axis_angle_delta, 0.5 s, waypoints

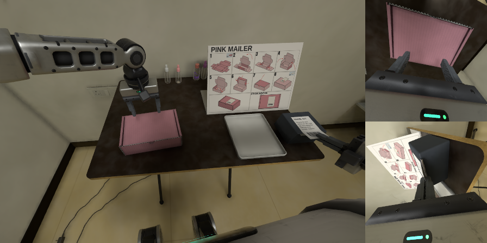R 289 -563 84, 93 20 -32, -33 4 -94, 2. L 502 39 137, 0 0 -100, 1 100 0, 80. Base. Head -12 50. Camera 115 -16 511, 63 -13 -77, -21 -98 0

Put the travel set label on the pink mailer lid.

right position: -0.3 0.0 1.0; gripper: 0.0
left position: 0.0 0.0 0.0
base: 0.0 0.0 0.0
